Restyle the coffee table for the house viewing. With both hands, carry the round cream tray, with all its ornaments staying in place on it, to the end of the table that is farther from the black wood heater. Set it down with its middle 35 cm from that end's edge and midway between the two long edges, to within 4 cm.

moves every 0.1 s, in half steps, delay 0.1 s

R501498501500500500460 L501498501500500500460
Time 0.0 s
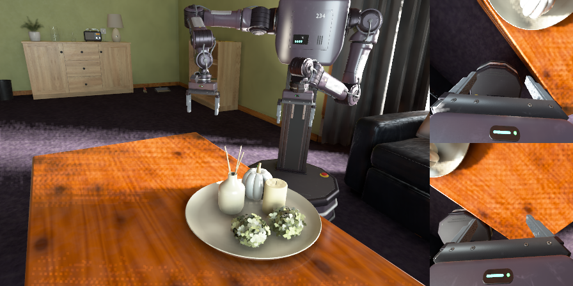C520 R486578546500600500404500527110e473482613 L576580520500600500404500527110e646558569

R503494497497502500460 L503498500496500502460
R504490490494504500460 L503498497490500505460
R507482481492506500500 L505498494483500506500
R506476473487508499460 L507496490476498508460
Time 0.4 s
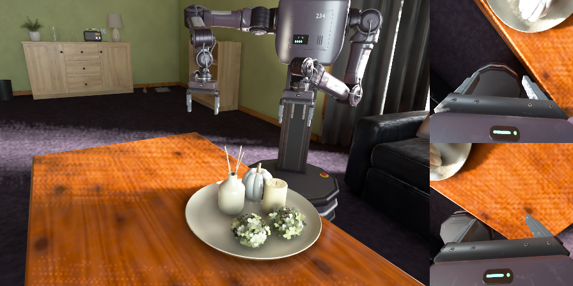C520 R486577544500600497404501529100e473482614 L576580520498600495404500527089e648558569

R507472466484510499460 L508492486471498511460
R507468463482512499460 L509490484466500512460
R507468463482512499460 L508490483465500514469
R507468463483512498471 L508490480466498515500
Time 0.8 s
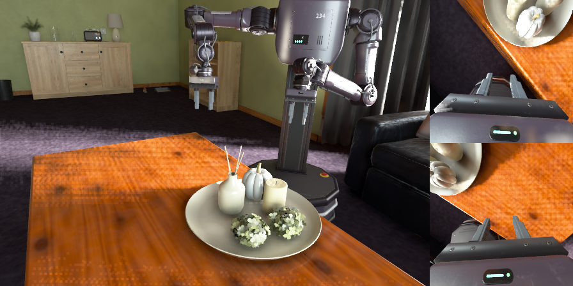C520 R487571537500599485407506536043e474482616 L578578517491596472404498527031e661558563

R507468463483512498500 L511488477468500517500
R509468462482512499500 L512484476469500518500
R507468463482512499500 L512482473471500519500
R506466462482512499500 L510480469472502521500
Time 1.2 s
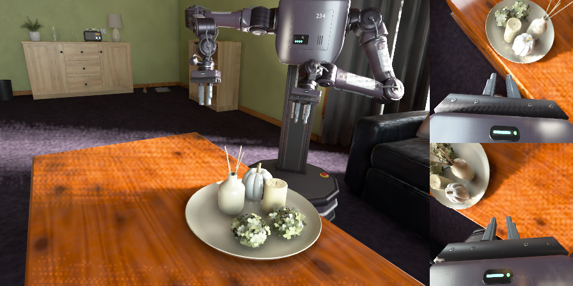C520 R489564528499596472411512544021e474482618 L580576511479584450404493527022e678550548

R506468464482510499500 L512478461475502523500
R507468463482510499500 L514474456477504525500
R506468464483512498500 L517470447481506526500e549406445
R506466464483512498500 L519466436485506530500e558440494
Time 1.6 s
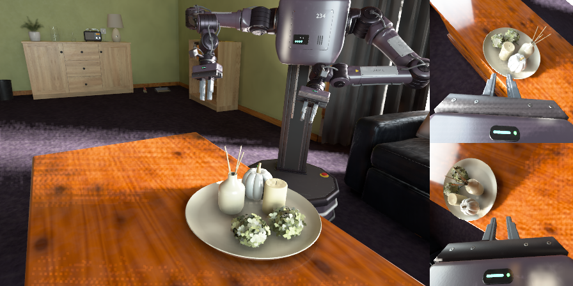C520 R490557520497591460415519549021e474483619 L582570502465568436407482532022e690529527

R509466464482512499500 L519460427491508533500e566462524
R509466464482512499500 L516454419500512533500e564462528
R507466463482512499500 L513454416507516531500e549458518
R505466463482512499500 L512454415514516526500e531456505
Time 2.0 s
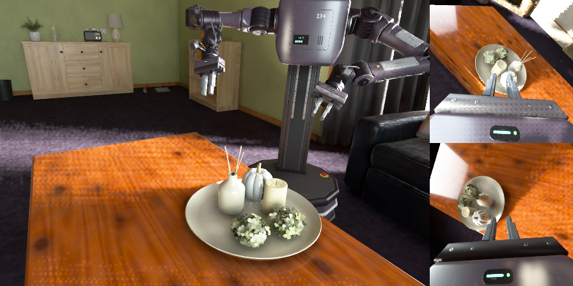C520 R491550512494585448420527554021e474482618 L586562485445555436416461539022e703517528

R505466463482512499500 L507452413518516525500e514462494
R506466464482512499500 L506452415522516523500e498470484
R506466464482510499500 L503452418525518520500
R506466464482510499500 L500452418526518516500
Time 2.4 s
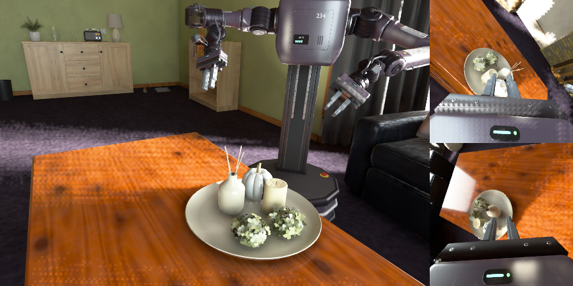C520 R492543503490578438425535556021e474481617 L587552465429551451430442541022e708509528

R506466464482512499500 L496452419527518515500
R506466464483512498500 L493450422529518513500
R506466464483512498500 L493450422529518510500
R505466466482512499500 L491448422530518509500e417460436
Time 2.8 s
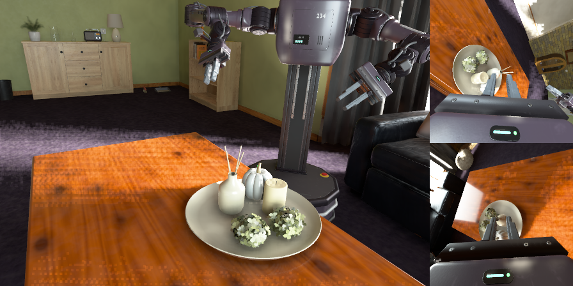C520 R493536495485569429431544557021e473480614 L587541447418551473442426535022e700506520

R505468469482512499500 L488452428529516508500e408442435
R503470473484510499500e499486477 L488456437524512506500e404436442
R502474477487508499500 L491462445521510504500e395430454
R504478481489506500500 L493468455517508502500e391436464
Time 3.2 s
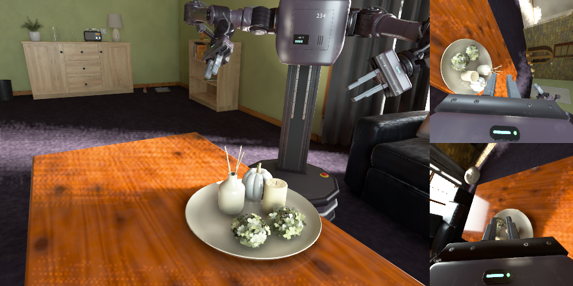C520 R494530488479560423436552557021e473478610 L584532432414550494450417525022e681495507

R504486487492504500500 L496472466511506500500e393448479
R503490494 L500484483e430472489
L503490494e472490498
Le490500499
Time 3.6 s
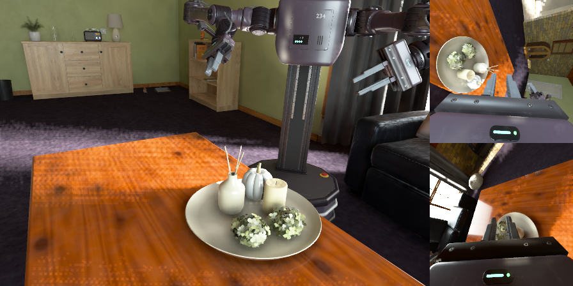C520 R494527485477556420438555556021e473477607 L582527425414550501451415521022e662484502

hold
hold
hold
L502500507
R503498503 L503500508
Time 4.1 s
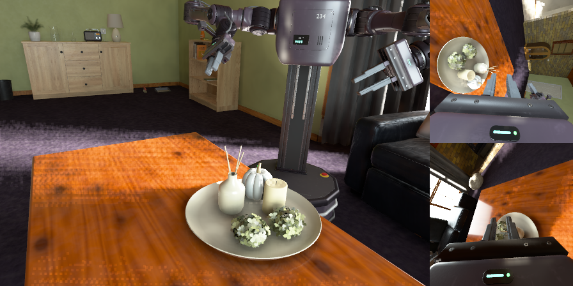C520 R494527485477556420438554556021e473477608 L583527425414550500451415521022e662484502

hold
hold
hold
hold
R501502501 L502502504
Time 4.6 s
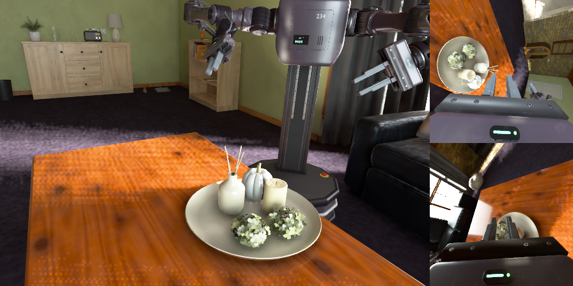C520 R494527485477556420438554556021e473477608 L583527426414550500451415521022e663485502

R501508501e500504492 L502508504e492508500
R501514501e500512492 L502516504e492518500
R501520501e501522493 L503522506501500501500e492524500
R501526501e501528493 L502526504e490530499
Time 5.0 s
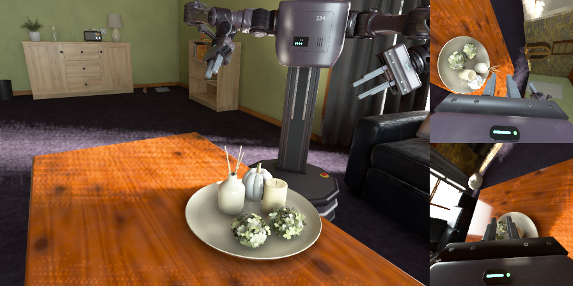C520 R494530485477556420438554556021e473479607 L583530426413550500451415521022e663487502

R501534501e501534493 L502534504e490536499
R501540501e501540493 L502542504e492540500
R500544503e500540494 L502546504e492542500
R501544501e500538494 L502546504e490544499
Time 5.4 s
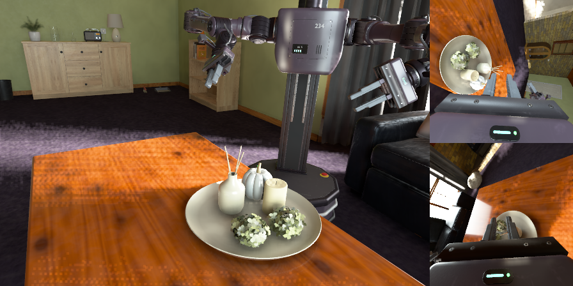C520 R494538485477556420438554556021e473487607 L583539426413550501451415521022e663494502

R503544503e500540492 L502542504e490542499
R501538501e501538493 L502538504e492540500
R500538503e500540494 L503540503e492540500
R501538501e501540493 L503540503e492540500
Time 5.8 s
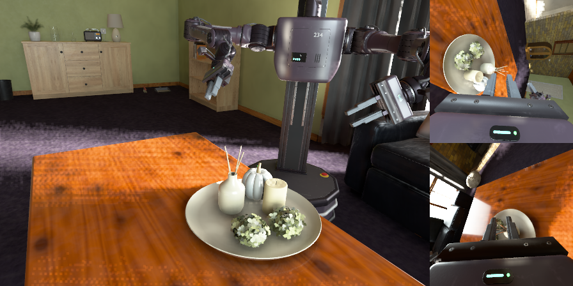C520 R494548485477556420438554556021e473496607 L583548426413550501451415521022e663504502

R503538503e501538493 L502536504e492540500
R501536501e501540493 L502536504e492540500
R501538501e501542493 L502540504e492542500
R501542501e501542493 L502542504e492544500
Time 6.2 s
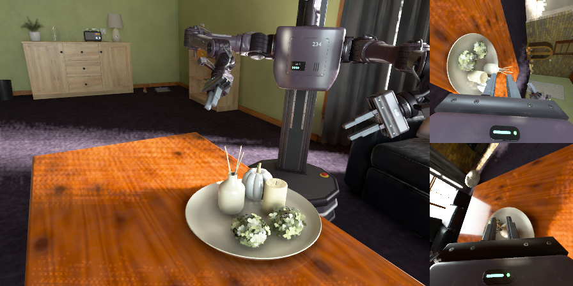C520 R494557485477556420438554556021e473505607 L583557426413550501451415521022e663513502

R501542501e501542493 L502544504e492544500
R501540501e500540494 L502540504e492542500
R501536501e500538494 L502536504e492540500
R501538501e500540494 L502540504e492542500
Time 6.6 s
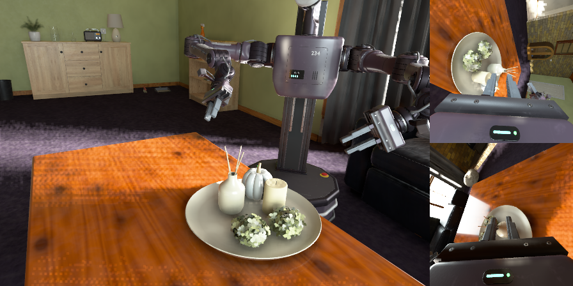C520 R494567485477556420438554556021e473514607 L583567426413550501451415521022e663522502

R501540501e500540494 L502540504e492540500
R500536503e500536494 L502534504e493536499
R501532501e500534494 L500532503e493536499
R501534501e501538493 L503536503e493538499
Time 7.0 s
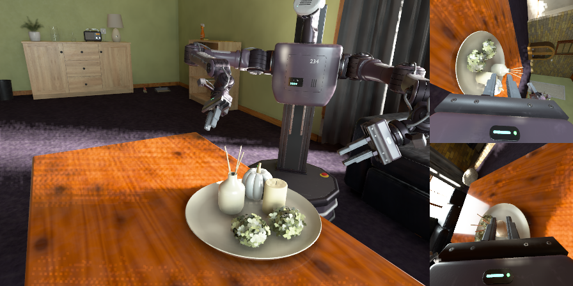C520 R494575485477556420438554556021e473523607 L583575426413550501452415521022e663531502

R501536501e501538493 L503538503e492540500
R501540501e500540494 L502540504e492542500
R501538501e500538494 L500538503e493540499
R500540503e500540494 L500540503e493542499
